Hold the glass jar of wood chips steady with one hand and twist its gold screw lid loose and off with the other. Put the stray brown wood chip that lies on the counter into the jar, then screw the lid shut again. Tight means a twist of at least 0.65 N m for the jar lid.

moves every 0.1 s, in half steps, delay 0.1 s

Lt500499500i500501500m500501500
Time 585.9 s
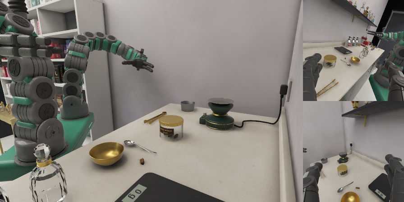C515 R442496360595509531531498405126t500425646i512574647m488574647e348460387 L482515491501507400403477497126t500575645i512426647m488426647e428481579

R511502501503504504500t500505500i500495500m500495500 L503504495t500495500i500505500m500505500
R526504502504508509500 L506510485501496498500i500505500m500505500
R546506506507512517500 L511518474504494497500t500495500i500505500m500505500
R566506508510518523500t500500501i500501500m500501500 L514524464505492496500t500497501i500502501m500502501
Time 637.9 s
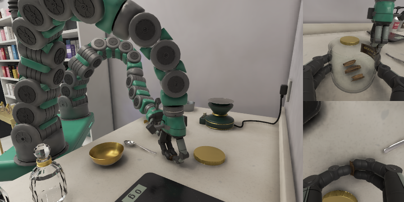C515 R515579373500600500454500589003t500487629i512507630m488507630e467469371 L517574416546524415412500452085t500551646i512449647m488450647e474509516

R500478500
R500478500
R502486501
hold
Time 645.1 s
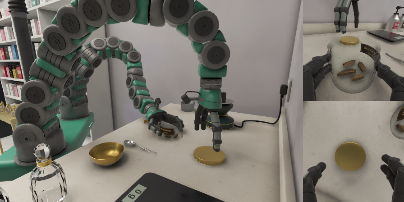C515 R542563378500600502490498600116t500433646i512566647m488566647e484467383 L517574416546525415412500452085t500550645i512448646m488449647e474509516

R504510497498496499500
hold
hold
R500510500t500502500i500498500m500497500
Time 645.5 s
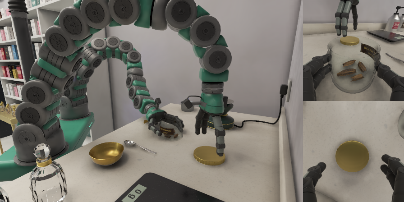C515 R543565377500600500487500599116t500433646i512566647m488566647e486469383 L517574416546525415412500452085t500550645i512448646m488449647e474509516

R501524498t500504500i500495500m500495500
R501538498t500504500
R498544499t500503500i500496500m500495500
R497540501t500503500i500496500m500495500
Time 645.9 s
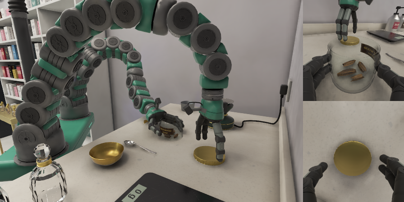C515 R543571377500600500487500599107t500437646i512561647m488561647e487471382 L517574416546525415412500452085t500550645i512448646m488449647e474509516

R500528500i500496500m500495500
R503514499t500503500i500496500m500495500
Rt500503500i500496500m500495500
Rt500503500i500495500m500495500
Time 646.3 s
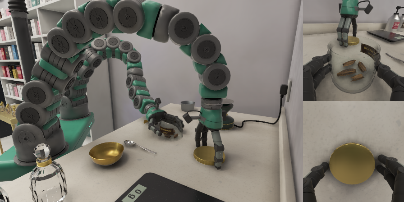C515 R543576377500600500487500599100t500440646i512558647m488556647e489474382 L517574416546525415412500452085t500550645i512448646m488449647e474509516

Rt500504500i500495500m500495500
Rt500504500i500495500m500495500
Rt500504500i500495500m500495500
Rt500504500i500495500m500494500
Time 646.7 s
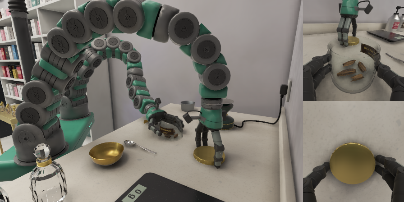C515 R543576377500600501487499599091t500444646i512553646m488551646e489474382 L517574416546525415412500452085t500550645i512448646m488449647e474509516

Rt500499500i500495500m500499500
Ri500494500
hold
R500492500i500494500
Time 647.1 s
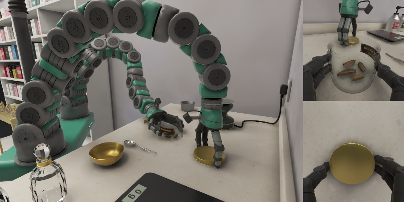C515 R543576377500600501487499599089t500443646i512549646m488550646e489474382 L517574416546525415412500452085t500550645i512448646m488449647e474509516

R500482500t500515500i500492500m500491500
R500468500t500528498i500484499m500481499
R500460500t500538496i500476498m500474498
R500470500t500535496i500474498
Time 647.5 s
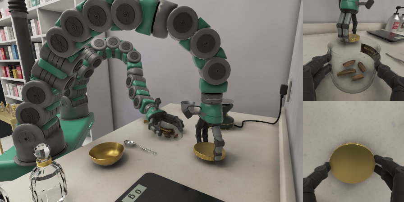C515 R543571377500600500487500599084t500446645i512548646m488548646e487472382 L517574416546525415412500452085t500550645i512448646m488449647e474509516

Rt500536495i500472497m500472497
Rm500473497
hold
hold
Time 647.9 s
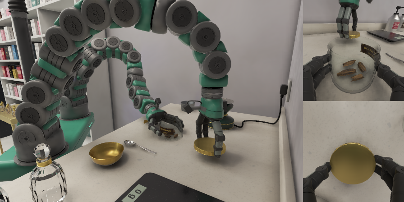C515 R543568377500600500487500599083t500447645i512548646m488548646e486470382 L517574416546525415412500452085t500550645i512448646m488449647e474509516

R500500500
R499488502500496500500 Lt500468495i500526498m500528498
R495468504500488500500
R484450521498478499500
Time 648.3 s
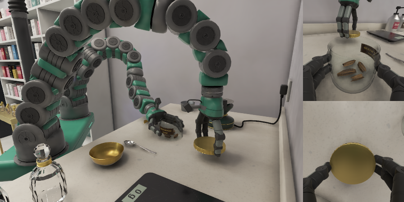C515 R543567377500600500485500599083t500447645i512548646m488548646e486470382 L517574416546525415412500452085t500550645i512448646m488449647e474509516

R468440549498468499500
R451446572500462500500
R443460583502460501500
R440476588501460503500
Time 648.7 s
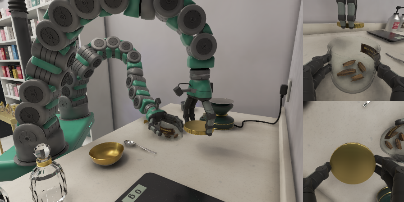C515 R535556388501600500462501593083t500447645i512548646m488548646e478461388 L517574415546525415412500452085t500550645i512448646m488449647e474509516

R437484589501460503500
R441494587502462501500
R444508581502466501500
R456518563502474501500
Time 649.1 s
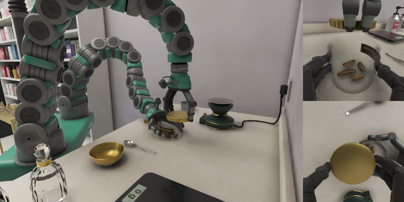C515 R522553407501600499438501578083t500447645i512548646m488548646e468455396 L517574416546525415412500452085t500550645i512448646m488449647e474509516

R472528540502482501500
R490526519
R494522508
R496516503
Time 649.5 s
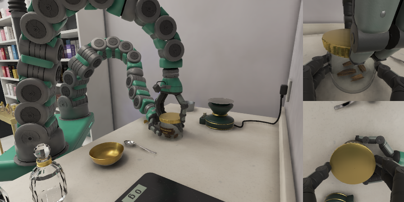C515 R517559414501600500430501571083t500447645i512548646m488548646e465455400 L517574416546525415412500452085t500550645i512448646m488449647e474509516

R500512500
hold
hold
R500502500
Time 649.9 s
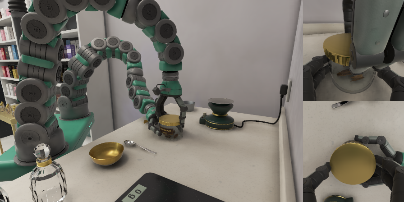C515 R517561414501600500430500571083t500447645i512548646m488548646e466456400 L517574415546525415412500452085t500550645i512448646m488449647e474509516

hold
hold
R501502498500528500500
R501502498502558501500
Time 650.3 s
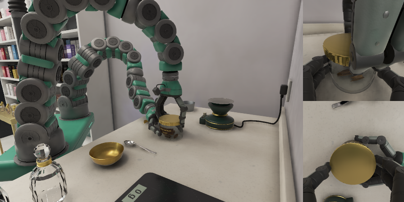C515 R517561414501600500431501573083t500447645i512548646m488548646e465456401 L517574415546525415412500452085t500550645i512448646m488449647e474509516

R501502498502584501500e502492530
R500502500502602501500
R500502500500612500500
R498502499502614501500
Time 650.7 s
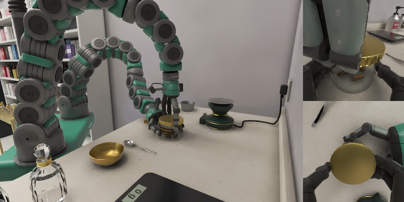C515 R517561414501600500489500599083t500448645i512548646m488548646e465455407 L517574415546525415412500452085t500550645i512448646m488449647e474509516

R499502497502612501500
R499502497502612501500
R499502497502612501500
R499502497500612500500
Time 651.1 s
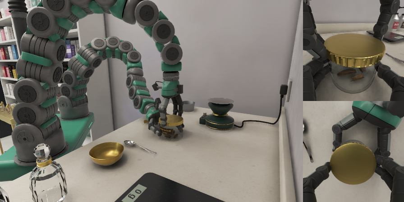C515 R517561414500600500565500576083t500448645i512548646m488548646e465455414 L517574415546525415412501453085t500551645i512448647m488449647e474509516

R499502497500612500500
R498502499501614498500
R498502499501614498500
R499502497501612498500
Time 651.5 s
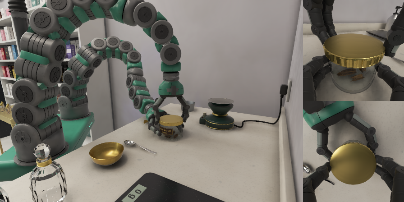C515 R517561414500600500600500504083t500448645i512548646m488548646e465456421 L516574415546525415412501453085t500551645i512449647m488449647e474509516

R499502497500612500500
R498502499500612500500
R496502498501612498500
R496502498501612498500e492520532
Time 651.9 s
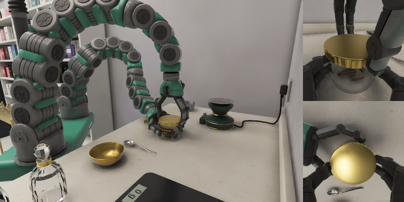C515 R517561414500600500571500430083t500448645i512548646m488548646e465459427 L517574415546525415412500453085t500551645i512449647m488450647e474509516

R498502499500612500500
R498502499500612500500
R497502501500606500500
R497502501500598500500
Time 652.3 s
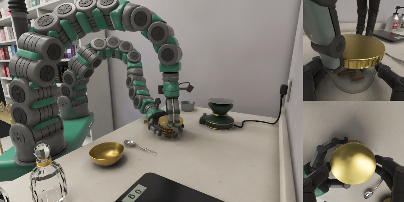C515 R517561414500600501498501400083t500448645i512548647m488548646e464463432 L516574415546525415412500453085t500551645i512449647m488450647e474509516

R497502501500584500500
R499502502499572502500
R499502502499558502500
R500502500500548500500
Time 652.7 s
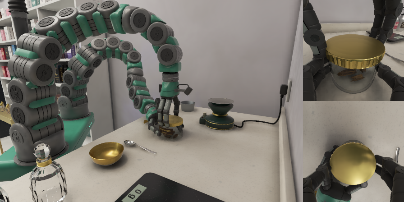C515 R517561414500600500443500417083t500448645i512548647m488548646e463466435 L516574415546525414412500453085t500551645i512449647m488450647e474509516

R500500500500540500500
R500500500500534500500
R498502499500524500500
hold
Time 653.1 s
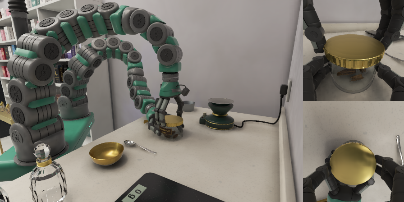C515 R517562414501600500426501433083t500448645i512548647m488548646e463467436 L516574415544524414411500455084t500550645i512449647m488450647e474509516

hold
R500500500500500500500
hold
hold
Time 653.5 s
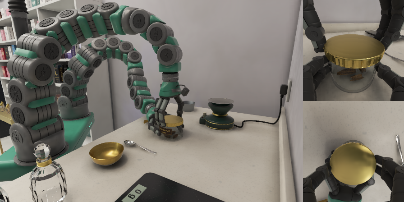C515 R517562414501600500426501432083t500448645i512548646m488548646e463467437 L516574415544524414411500455084t500550645i512449647m488450647e475509516

hold
R500500500500500500500
hold
hold
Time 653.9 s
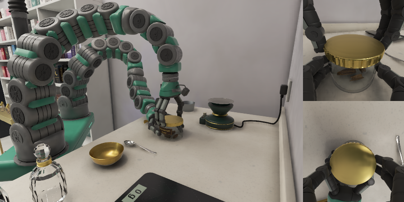C515 R517562414501600500427501432083t500448645i512548646m488548646e463467437 L516574415544524414411500454084t500550645i512449647m488450647e474509516

hold
Rt500533497m500474497 Lt500470497i500524499m500526498
Rt500516500i500486500m500487500 Lt500485500i500512500m500512500
Rt500499500i500500501m500500501 Lt500501500i500499500m500499500
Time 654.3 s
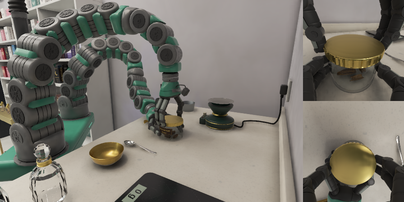C515 R517562414501600500427501432083t500448645i512548647m488548646e463467437 L516574415545524414411500454084t500550645i512449647m488449647e474509516

Ri500501500m500501500
Rt500499500i500502500m500502500 Lt500501500i500498500m500498500
Rt500499500i500502500m500502500 Lt500501500i500498500m500498500
Rt500498500i500503500m500503500 Lt500502500i500497500m500497500
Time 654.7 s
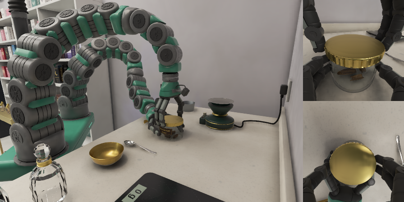C515 R517562414501600500426501433088t500445645i512550647m488550647e463467436 L517574416546524415412500453089t500553645i512447647m488448647e474509516

Rt500493500i500508500m500508500 Lt500510500i500491500m500491500
Rt500488500i500513500m500513500 Lt500515500i500487500m500486500
Rt500490500i500512500m500512500 Lt500511500i500490499m500489499
Lt500505500i500496499m500495499
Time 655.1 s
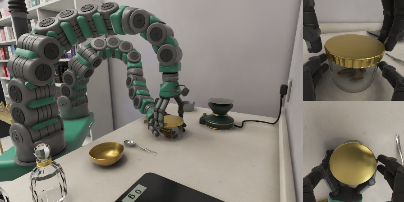C515 R517562414501600500426501433107t500436645i512560647m488560647e463467436 L517574416546524415412500452111t500564645i512436647m488437648e474509516

Li500499500
Rt500500501
hold
Rt500501500
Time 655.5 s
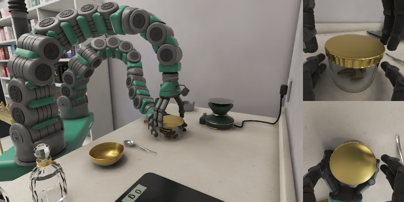C515 R517562414501600500426501433115t500433646i512565647m488565647e463467437 L517574416546524415412500452116t500567645i512434647m488434647e474509516

R500500500500504500500
R497500501500508500500
R497500501499508502500 L499500502
R500498500
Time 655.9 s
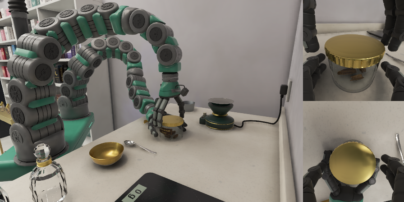C515 R517562414501600500424500435114t500434645i512565647m488565647e463467437 L517574416546524415412500452116t500567645i512434647m488434647e474509516

R500488500 L494496511
R500474500 L487490525
R497452501 L477480544505500503500
R494432499 L468468560514500507500
